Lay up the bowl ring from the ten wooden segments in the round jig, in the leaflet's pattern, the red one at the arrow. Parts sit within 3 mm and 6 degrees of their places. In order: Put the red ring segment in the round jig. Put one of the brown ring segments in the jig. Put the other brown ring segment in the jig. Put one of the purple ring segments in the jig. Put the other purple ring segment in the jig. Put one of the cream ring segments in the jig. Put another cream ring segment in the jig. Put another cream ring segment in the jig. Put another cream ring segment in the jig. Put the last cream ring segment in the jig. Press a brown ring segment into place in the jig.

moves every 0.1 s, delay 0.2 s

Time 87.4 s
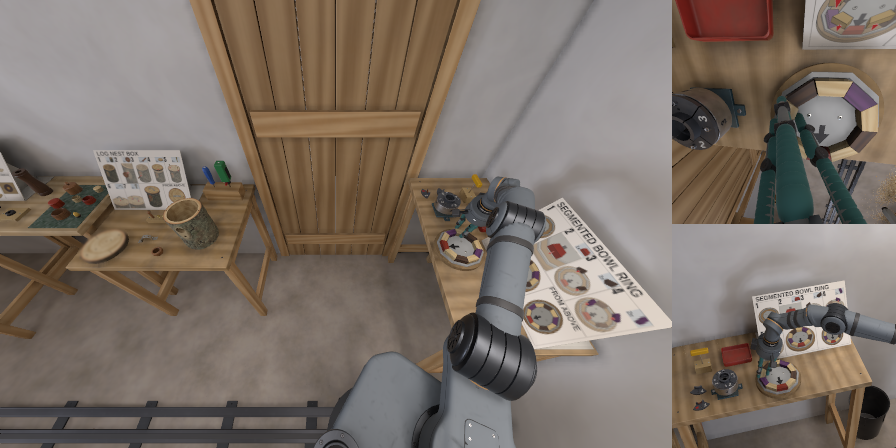C551 R636694397508597522567511427032e604603333

hold
hold
R500501500500500500519
hold
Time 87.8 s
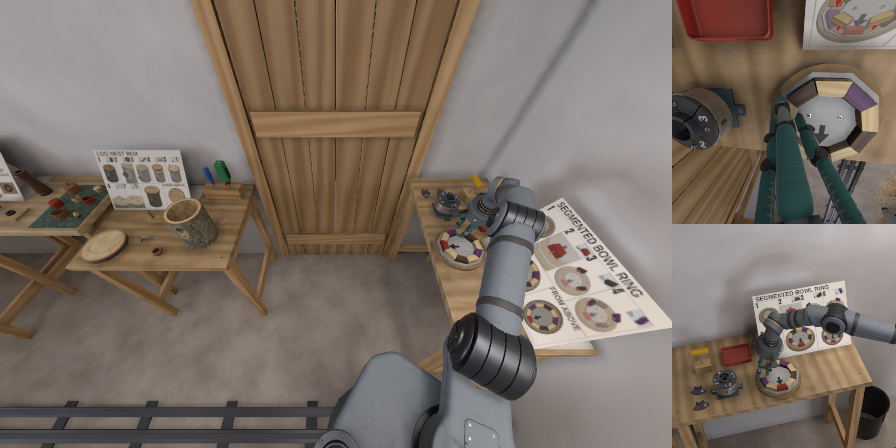C551 R636694397508597522567511427032e603603332

hold
hold
hold
hold
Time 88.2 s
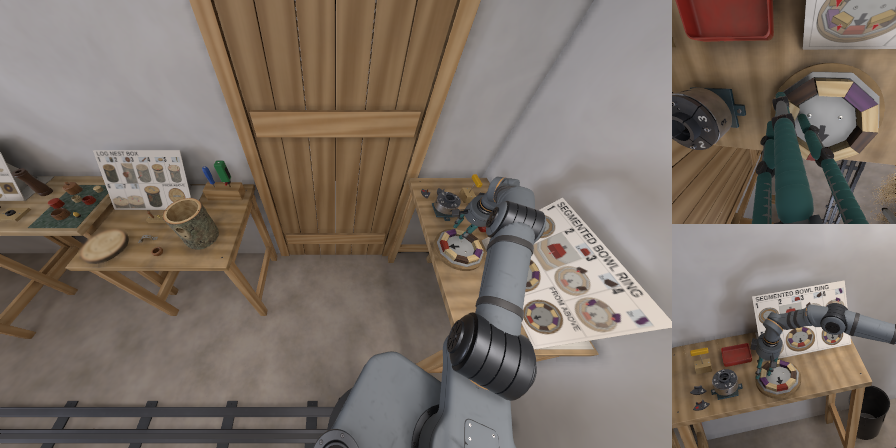C551 R636694397508597522567511427046e603603332

hold
hold
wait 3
R499500501500500501500
hold
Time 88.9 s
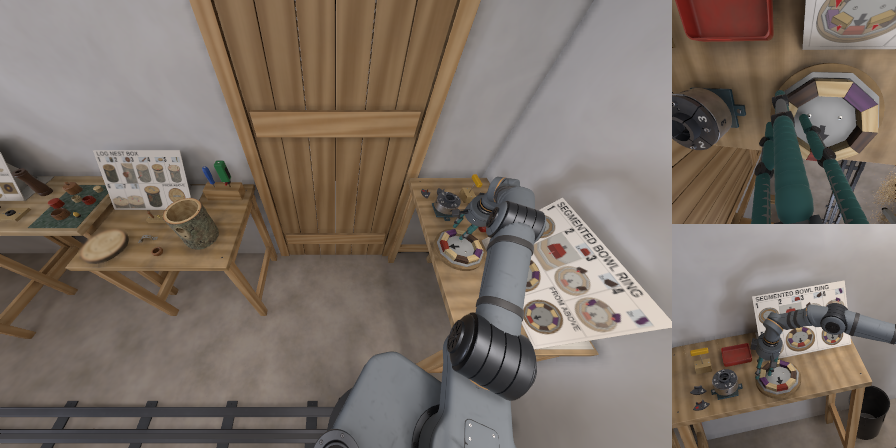C551 R636694397508597522567511427052e603603332

R500500500
hold
R500499500
R500495500
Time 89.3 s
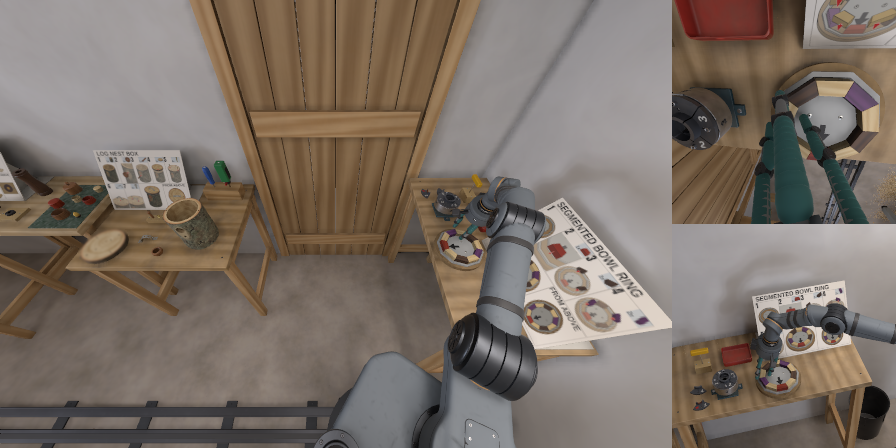C551 R636694397507597522567512427051e604603332

R500489499500500500540
R498472494498500500540
R495454488496500501540
R491451479493500502540
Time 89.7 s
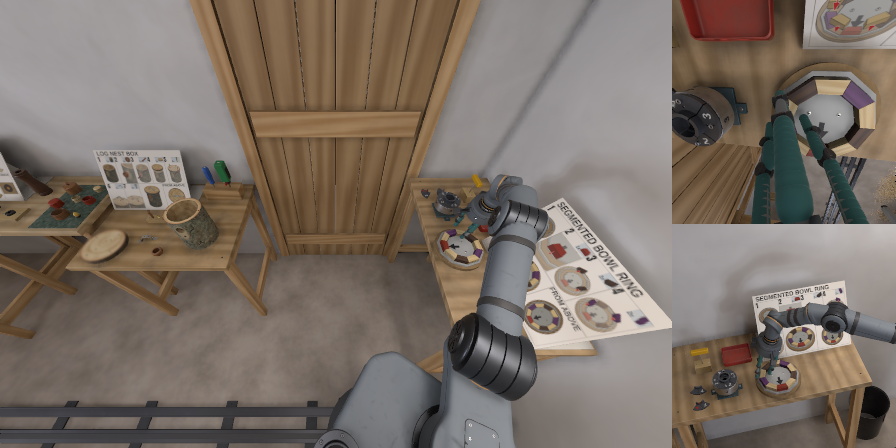C551 R636691397507597521567511427054e604602332

R488460469490500504540
R487477466488500504540
R488491467488500504540
R491499476491500503537
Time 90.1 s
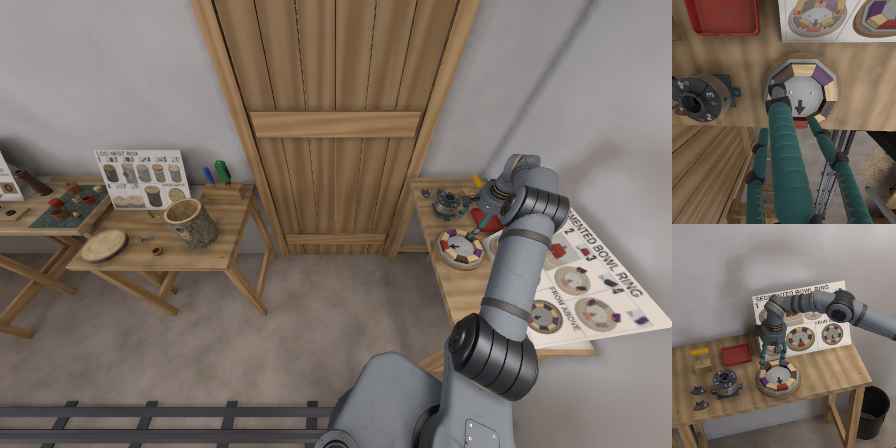C551 R632672387504599512567506426087e602588329

R495501485494500502500
hold
hold
hold
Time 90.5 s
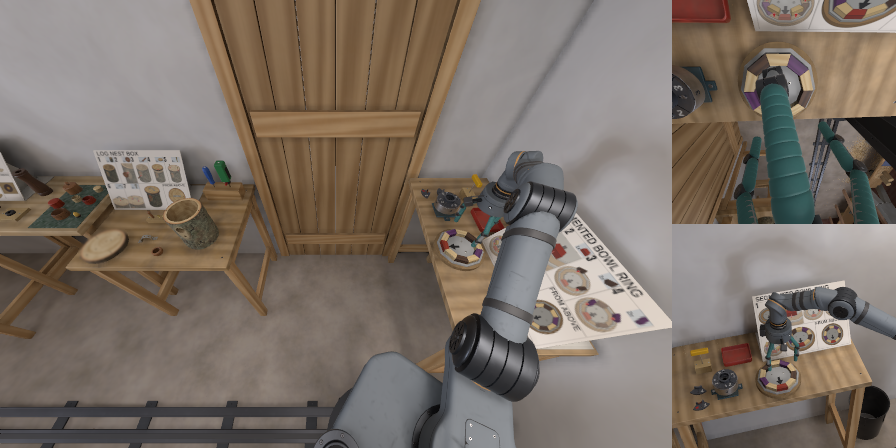C551 R629671379500600501567501426122e601584327

hold
hold
hold
hold
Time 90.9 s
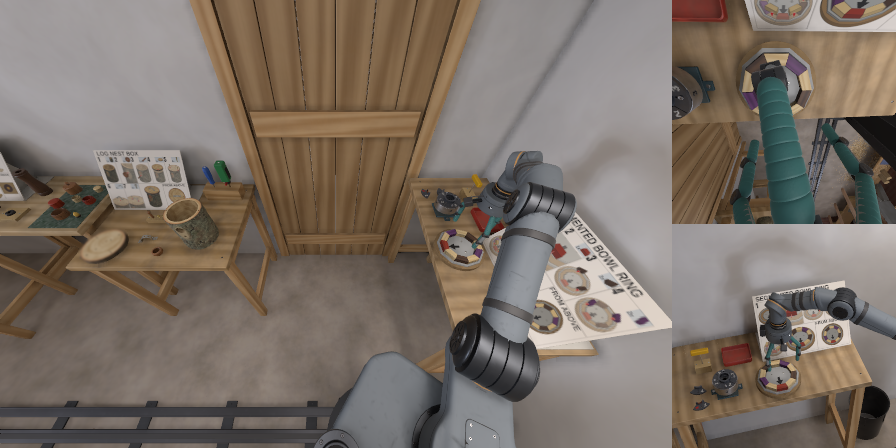C551 R629671379500600500567500426128e601585328

hold
hold
hold
hold
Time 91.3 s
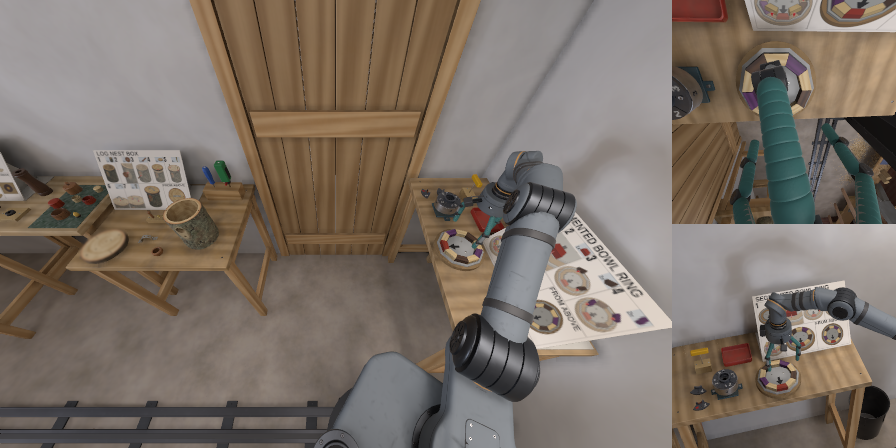C551 R629671379500600500567500426128e601585328

hold
hold
hold
hold
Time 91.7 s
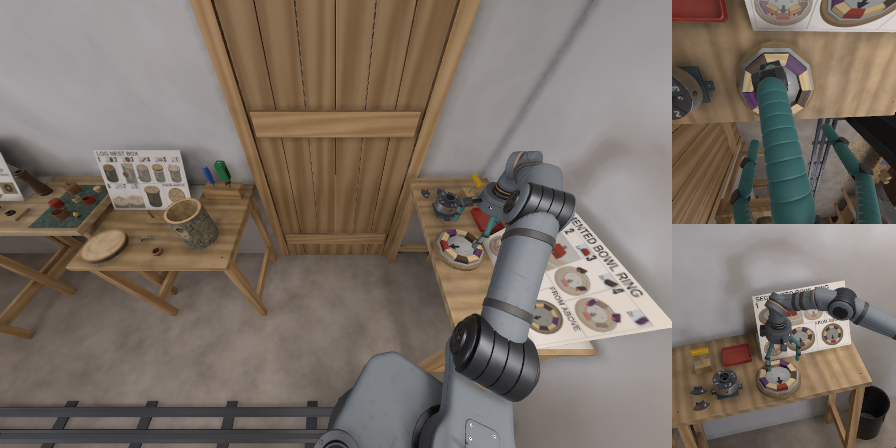C551 R629671379500600500567500426128e601585328

done
